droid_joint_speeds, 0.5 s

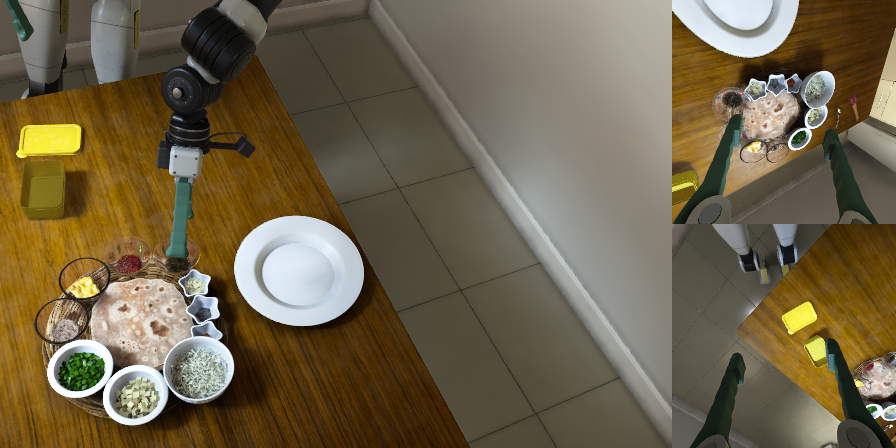R joints 116 -7 -111 107 -65 5 -157, 353 32 295, 0 0 -100, 0 100 0, 124. L joints 71 55 -69 82 -54 -27 26, 639 480 205, 45 4 -89, 87 22 45, 124. Torso joints 565. Camera 1305 736 1202, -60 -1 -80, -19 97 13

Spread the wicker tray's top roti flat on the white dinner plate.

[0.00, 0.00, 0.00, 0.00, 0.00, 0.00, 0.00, 0.00, 0.21, -0.13, -0.23, -0.04, 0.05, -0.11, -0.21, 0.00, -0.001]
